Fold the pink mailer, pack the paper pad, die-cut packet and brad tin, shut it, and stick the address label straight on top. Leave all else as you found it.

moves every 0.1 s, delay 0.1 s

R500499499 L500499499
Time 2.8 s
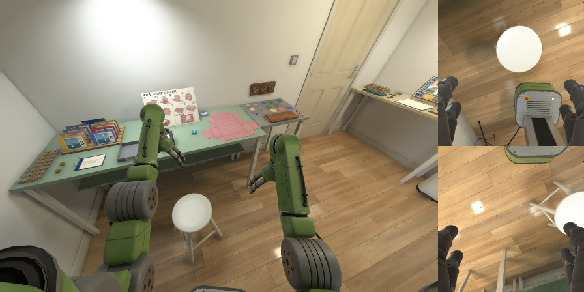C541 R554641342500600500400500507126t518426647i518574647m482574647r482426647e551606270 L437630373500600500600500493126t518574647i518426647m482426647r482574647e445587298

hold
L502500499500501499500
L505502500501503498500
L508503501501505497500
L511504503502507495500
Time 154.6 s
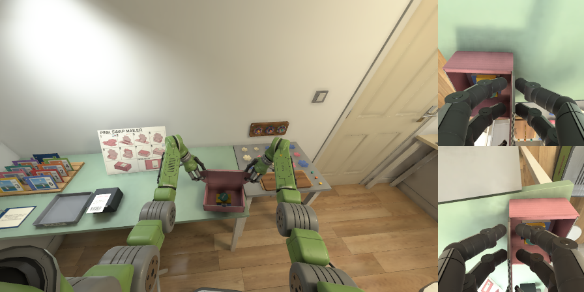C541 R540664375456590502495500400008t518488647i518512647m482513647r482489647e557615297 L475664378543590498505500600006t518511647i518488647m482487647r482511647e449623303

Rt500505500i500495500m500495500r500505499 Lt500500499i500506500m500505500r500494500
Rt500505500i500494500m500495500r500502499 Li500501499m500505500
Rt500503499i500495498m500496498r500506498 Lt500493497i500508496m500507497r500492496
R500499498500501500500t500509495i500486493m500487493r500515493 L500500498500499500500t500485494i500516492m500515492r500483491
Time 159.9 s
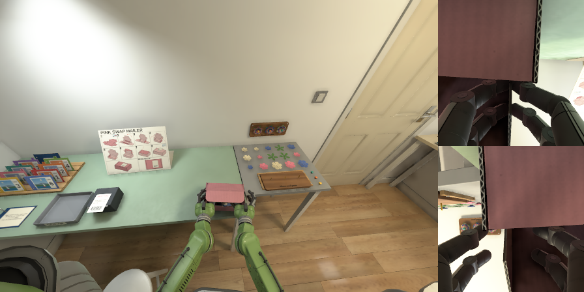C541 R531676356507523597400496508054t519465647i518535646m482534646r482465646e555649225 L483675359502523597400504501000t518505647i518493646m482492646r482505647e443650232

hold
R500499496
R500497487
R499493474
R498489461500500499500
R498487455498499496500
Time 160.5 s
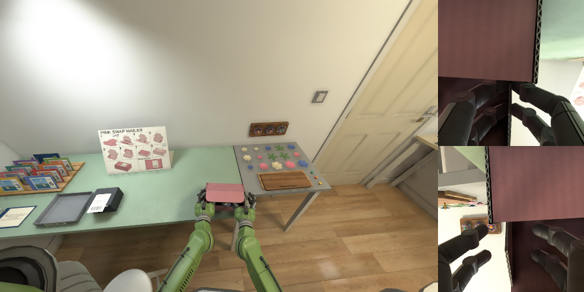C541 R531674351507523597400496508054t519465647i518535646m482534646r482465646e558648220 L483675358502523597400504501000t518505646i518493646m482492646r482505647e443650232

R498486461495497491500
R497484472491495485500
R495483484486492479500
R494483491483489476500
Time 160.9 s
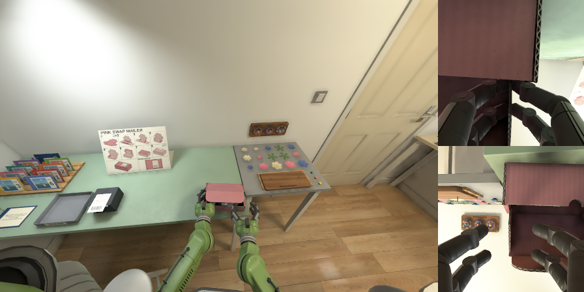C540 R529669335507530595401510504054t519465647i518535646m482534646r482465646e568642212 L483675359502523597400504501000t518505647i518493646m482492646r482505646e443650233

R493483493483487475500
R493483493483486476500
R494483494483484476500 L499502500
R494483495483483477500
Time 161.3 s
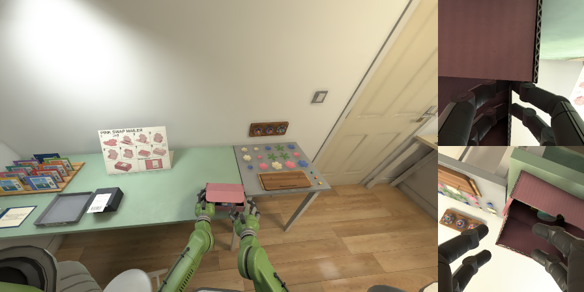C541 R527662331505550586411542481054t519465647i518535646m482534646r482465646e567640213 L483675359502523597400504501000t518505647i518493646m482492646r482505646e443650232

R492483497483481478500
R490484503483480479500
R485485514483479479500
R480486523483479480500e467488553 Le500501500
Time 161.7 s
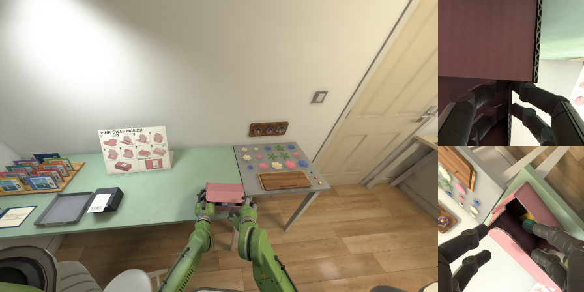C540 R523656330502569572438558447054t519465647i518535646m482534646r482465646e559638222 L483675359502523597400504501000t518505647i518493646m482492646r482505646e443650233

R476486529483478482500
R476486531484477485500
R479489530485478488500
R484495524486482491500
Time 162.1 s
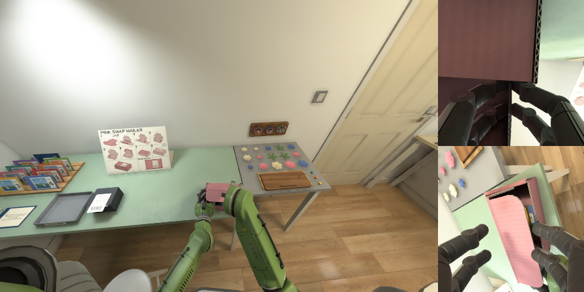C541 R514650340502584554475553419054t519465647i518535646m482535646r482465646e545632246 L483675359502523597400504501000t518505646i518492646m482492646r482505646e443650232

R490504516488489495500 Lt501484491i499524487m499524486r499477486
R495510510491495498500
R499510505494498499500 Li499524487m499524486r499477486
R501507502496499500500 Li499524488m499524486r499477486
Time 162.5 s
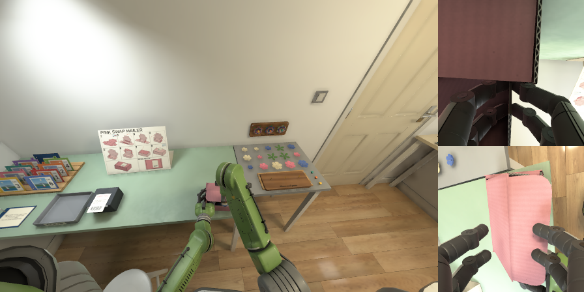C541 R509651348502593538495538408054t519465647i518535646m482535646r482465646e539625261 L483675358502523597400504501000t518505646i518492646m482492646r482505646e443650232

Li499524488m499524486r499477486
R500501499 Li499524488m499524486r499477486
Li499524487m499524486r499477486
hold
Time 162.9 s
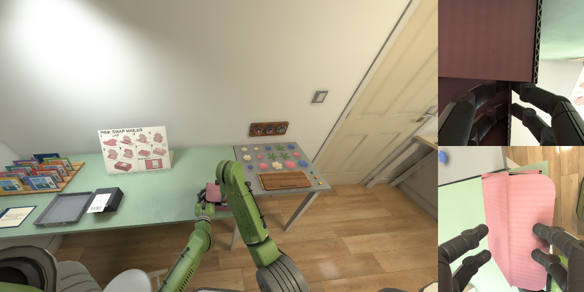C541 R509653349502594534496534406054t519465647i518535646m482535646r482465646e538624263 L483675358502523597400504501000t518505646i518492647m482492646r482505646e443650232

L500499499500500500500t501484492i499524487m499524486r499477486
Li499524488m499524486r499477486
Li499524488m499524486r499477486
Li499524488m499524486r499477486
L500501500t501488495i499517492m499518491r499483491
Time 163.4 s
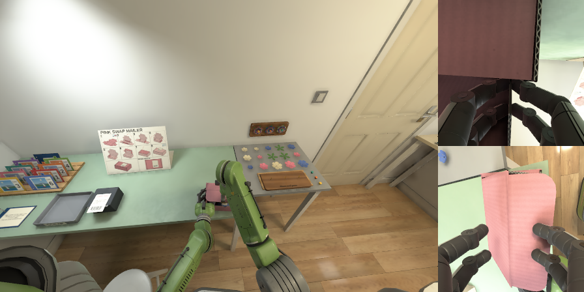C541 R509653349502594534496534406054t519465647i518535646m482535646r482465646e538624263 L483675358502524597400504501000t519505646i518492647m482492646r482505646e443650232

L499502500t500497499i500505498m500505498r500495498
L499502499501500501500t500501500i500499500m500499500r500501500
L499502499t500501500i500499500m500499500
L500500499501500500500t500501499i500499499m500499499r500502499
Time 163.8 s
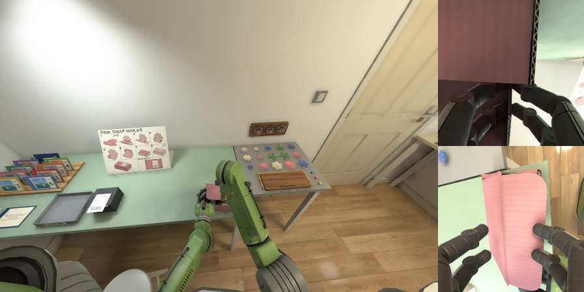C541 R509653349501594534496534406054t519465647i518535646m482535646r482465646e538624263 L483676358502523597400503501000t518507647i518491647m482490647r482507647e443650232

Lt500502499i500498499m500499499r500502499
Lt500506499i500494500m500495499r500507500
Lt500513499i500489500m500489500r500512500
Lt500518500i500485501m500484501r500516501
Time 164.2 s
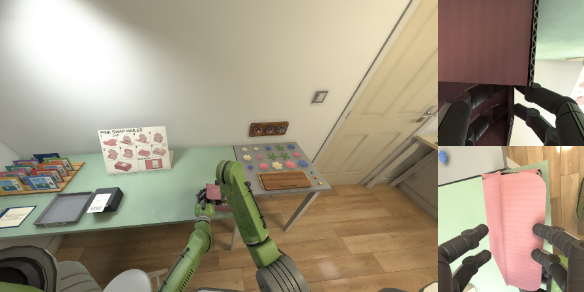C541 R509653349502594534496534406053t519465647i518535646m482535646r482465646e538624263 L483676358502523597400504501009t518512646i518487646m482487646r482511646e443650232

Lt500517500i500483500m500482500r500518500
Lt500515500i500482500m500482500r500518500
Lt500511501i500487500r500514500
Li500492500
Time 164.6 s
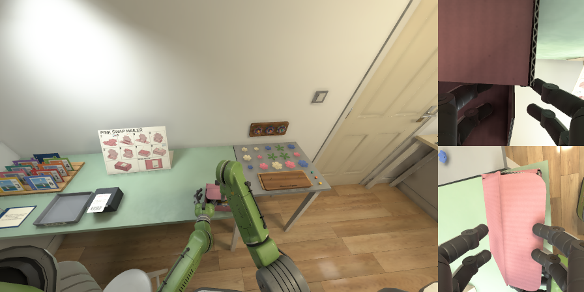C541 R509653349502594534496534406053t519465647i518535646m482535646r482465646e538624263 L483676358502523597400504501051t518534646i518467647m482466646r482532647e443650232

Lt500502500
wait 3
Ri500501501
L500499497
L499497488
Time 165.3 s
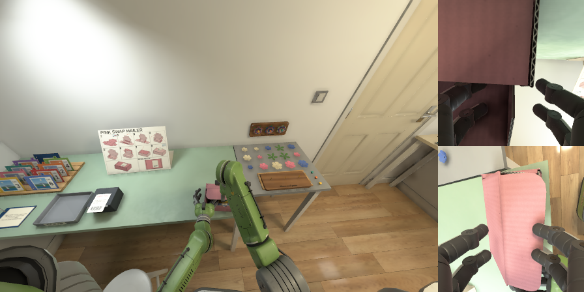C541 R509653349502594534496534406053t519465647i518535647m482535646r482465646e538624263 L483676358502523597400504501059t518538646i518462647m482462646r482538647e443650232

L497494476
Ri500501500 L495490463499501502500
L491487458497502505500t500503500i500497500m500497500r500503500
L484486469492504512500t500509500i500491500m500491500r500509500
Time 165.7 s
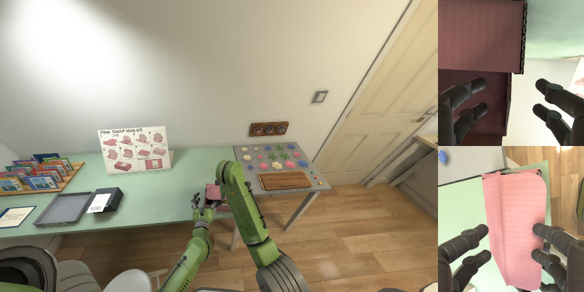C541 R509653349501594534496534406054t519465647i518535647m482535646r482465646e538624263 L482673349502524597400503501059t518538646i518462647m482462646r482538647e437648225

L479487484488506519500t500514500i500486500m500486500r500514500
L477488496486508522500t500517500i500483500m500483500r500517500
Ri500501499 L477489502485510522500
L477489505484512522500t500506500
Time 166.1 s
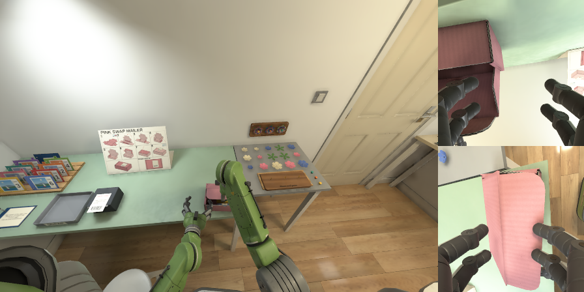C541 R509653349502594534496534406054t519465647i518535647m482535646r482465646e538624263 L474669341502539592403480511087t518552647i518449647m482448647r482551647e434644216

R501501499499500500500 L477489506484514522500
R500502498 L477489506484516522500
R500503498499500500500 L478488509483519523500
R500504498498500500500 L483489513482522523500
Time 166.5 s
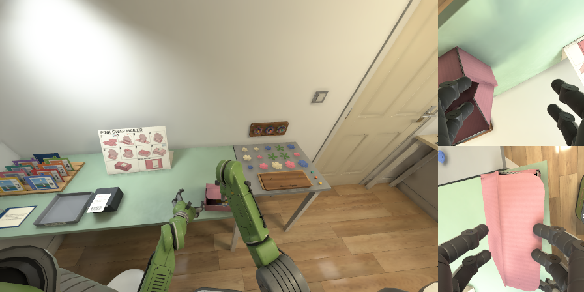C541 R509654349502594533496534406054t519465647i518535646m482534646r482465646e538624263 L463665343503560580418456536099t518558647i518442647m482442647r482557647e445645220

R500505498497500500500m500501501 L491491518482524522500
R500506497497500500500i500500501 L497493522483526520500
R501506497498500500500 L501494524484527518500
R501504497498500501500 L503494525484528516500
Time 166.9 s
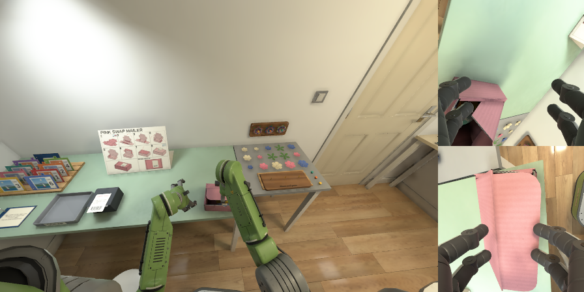C541 R509656348502595530496530405054t519465647i518536646m482534647r482465646e538624264 L458662350506580560453449572100t518558647i518442647m482442647r482558647e451646243

R500503497m500502500 L504493525485529515500
R500501498499500500500 L504493525485530513500
L505493525485531510500
L505494525486532508500
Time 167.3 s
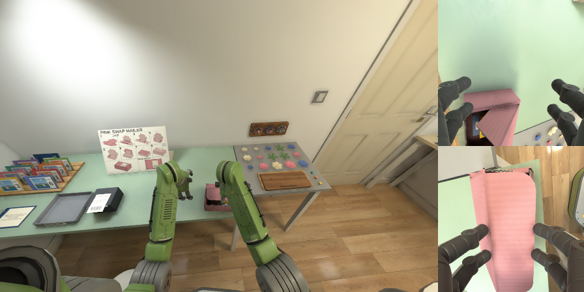C541 R509658347501596528496528404054t519465647i518535647m482535647r482465646e538624264 L460660361507592538499462593100t518558647i518442647m482442647r482558647e452638269

Rm500501500 L508496524488533507500
R501500499 L513499521491534505500
L522503518495535503500
Ri500499499 L528506515498535501500
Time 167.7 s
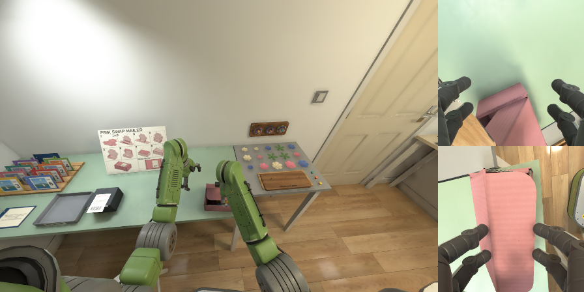C541 R509657347501596527496527404054t519465647i518535647m482536647r482465646e538624263 L463658371510598515547481586100t518558647i518442647m482442647r482558647e453625289

L533507514501535500500
L534509513502535499500
Rm500499500 L535510513503535499500
L534512513503534498500
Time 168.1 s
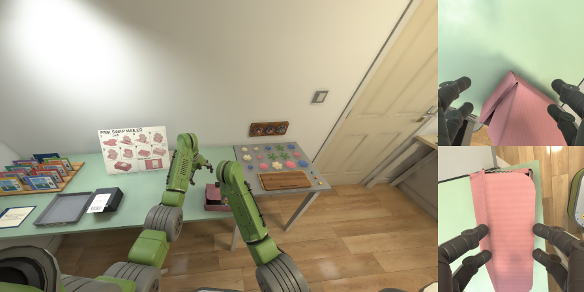C541 R509657347501596527496528404053t519465647i518535646m482536647r482465646e538624263 L476661377515599507584483552100t518558647i518442647m482442647r482558647e457619299

L533517513503532497500
Ri500500501 L531525511502527497500
L526536509500520498500
L521542506500513499500
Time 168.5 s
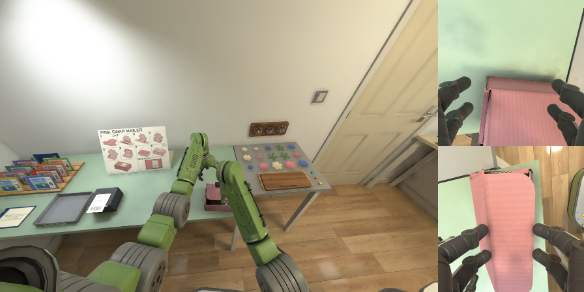C541 R509657347501596527496528404053t519465647i518535646m482536647r482465646e538624263 L490668383520598501598480508100t518558647i518442647m482442647r482558647e463614307

Rm500498500 L514540502500507500500
L508533498
L503523496
L501514496
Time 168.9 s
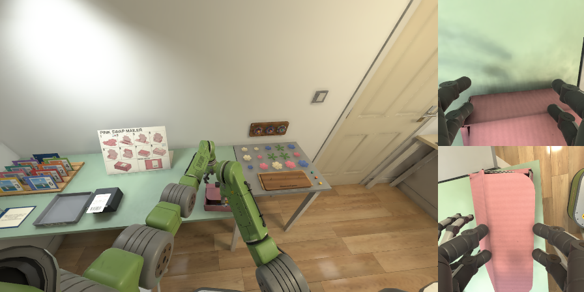C541 R509657347501596527496527404054t519465647i518535647m482535647r482465646e538624263 L497684385520598496598480495100t518558647i518442647m482442647r482558647e466611312

L500506497501500499500
hold
hold
L500500498
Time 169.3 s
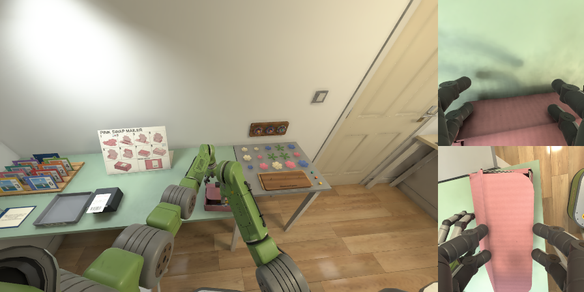C541 R509657347501596527496527404054t519465647i518535647m482535647r482465646e538624263 L497688384521598497598479495100t518558647i518442647m482442647r482558647e466613312

R500501500
R500503504499500500500
R501506507498499500500i500500499
R501509509497499500500 Lr500500499
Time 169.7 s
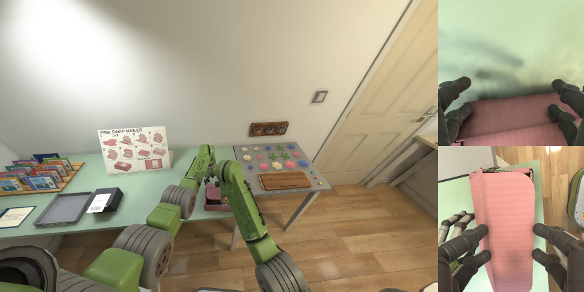C541 R509658348501597526496526404055t519465647i518536647m482536647r482465646e538624264 L497688384521598497598479496100t518558647i518442647m482442647r482558647e466613312

R501513510497499500500
R500515509497499500500i500498500
R501516507497500500500
R501516506497500500500i500499500m500498500
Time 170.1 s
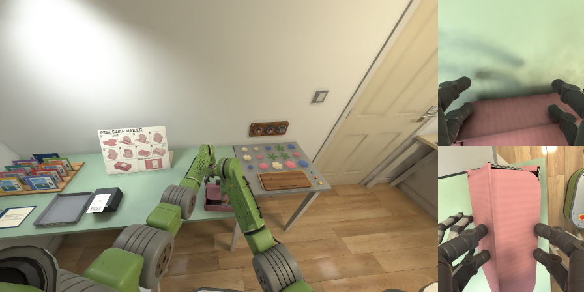C541 R509664352501598521497521402056t519464647i518537646m482537647r482464646e537624269 L497688384521598497598479496100t518558647i518442647m482442647r482558646e466613311

R501514506497500500500t500505499i500493499m500493499r500506499 Lr500500501
R500512504497500500500t500507499i500489499m500489499r500510499
R500510502m500489498r500509499
Ri500492499r500505500
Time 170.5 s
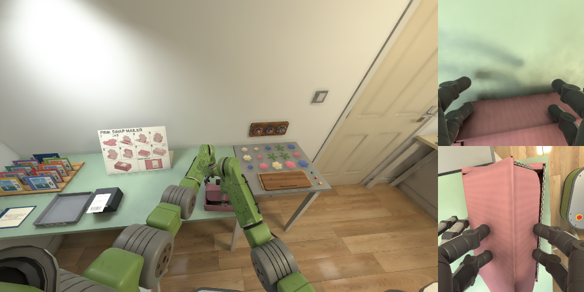C541 R509669354501599517497517402049t519468646i518534646m482534647r482469645e536624273 L497688384521598497598479496100t518558647i518442647m482442647r482558647e467613312

R501504499499500500500m500494499
hold
Rt499500500i500497499m500497499r500501500 Lr500499500
R500504498501500500500t500498501i500499500m500499500r500499501
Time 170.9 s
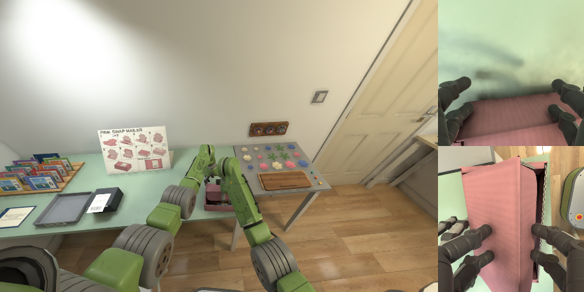C541 R509669355500599517497517401046t519470646i518532646m482532646r482470645e536624273 L497688384521598497598479496100t518558647i518442647m482442647r482558647e467613312

R500507497503500500500i500499500m500500501r500498501
R500510496506500500500t500498500i500501500m500501500r500498501
R500512495509499500500r500498501
R500513494508499499500t500499500 Lm500500501
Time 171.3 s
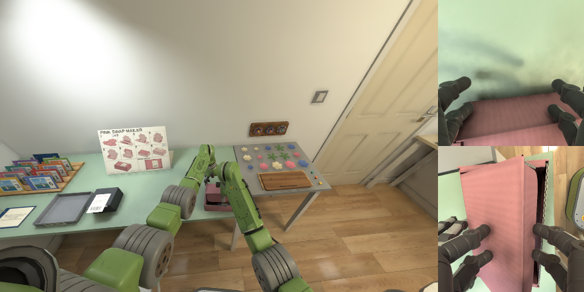C541 R509672354500597523497523403051t518467646i518535646m482535646r482467646e537626270 L497688384521598497598479496100t518558647i518442647m482442647r482558647e466613312

R500513494i500499500r500499500
R500512495498500500500i500499500m500499500 Lm500501500
R500509496492500501500m500499500r500502500
R500506498488500500500i500499500m500499500r500501500
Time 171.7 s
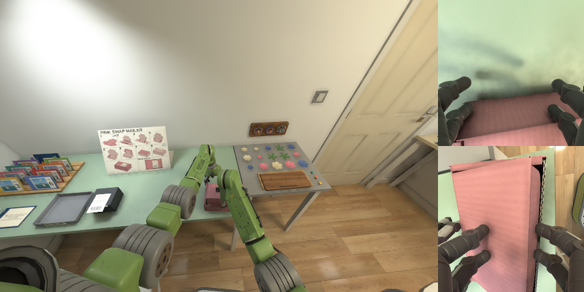C541 R509676352500597526498526403055t519466646i518537646m482537646r482465646e538630265 L497688385521598498598479496100t518558647i518442647m482442647r482558647e466613312

R500506499487500500500t500499500i500500499m500501500r500500501
R500507498487500500500i500500499m500500499r500500501
R500509498488500500500t500498500i500501500m500501500r500498501
R500509498489500500500t500496500i500504500m500503500r500495500
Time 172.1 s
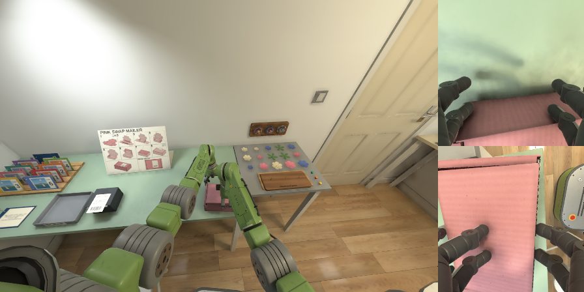C541 R509678351500600509498509400056t519465646i518538646m482537646r482465646e536626273 L497688384521598497598479496100t518558647i518442647m482442647r482558647e466613312

R500508498491500500500t500492500i500507500m500507500r500489500
R500506499494500500500i500505500m500505500r500488500
Rt500493501r500487501
Rt500492501r500487501
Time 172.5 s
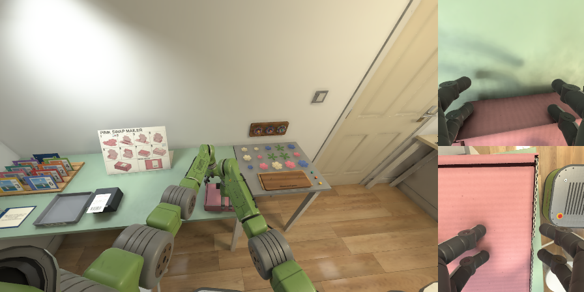C541 R509680352500600499497499400065t519462646i518543646m482543646r482462645e535623279 L497688385521598498598479496100t518558647i518442647m482442647r482558647e466613312

Rt500492501i500500501r500487502
Rt500491501
Rr500488501 L500498499t500495500i500504500m500504500r500496500
R501505499t499494500r500487501 L499494500t500490500i500509500m500510500r500490500
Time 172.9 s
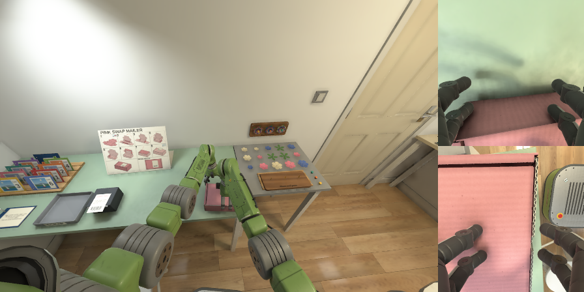C541 R509680352499600500497500400070t519457647i518544647m482543646r482459646e535623279 L497688385521598498598479496099t518558647i518442647m482442647r482558647e466613312

R501504499r500487501 L498485502t500489500i500511500m500512500r500488500
R501502498r500486501 L494471502t500492500i500511500m500512500r500488500
R500499498t500497500r500489501 L489462501501499501500t500495500i500511500m500512500r500488500
R500497498t501505500i500493499m500493500r500504500 L483462498502495502500t500496500i500512500m500512500r500488500
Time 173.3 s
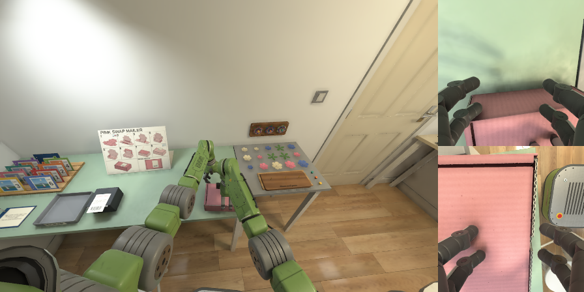C541 R509679351499600499498499400075t518452647i518543647m482543646r482455647e535623279 L495679385521598498598479496075t518546647i518455647m482456647r482545647e466612312

R500494498t501513499i500484498m500485499r500519498 L477469496503490503500t500495500i500512500m500512500r500488500
R501491498t500519498i500476496m500476496r500529495 L471481495506483504500t500493500i500512500m500512500r500488500
R502490497501500500500t500499500i500507501m500507501r500496500 L467492495509477505500t500490500i500512500m500512500r500488500
R503489496502500500500 L465499494510474505500t500488500i500512500m500512500r500488500
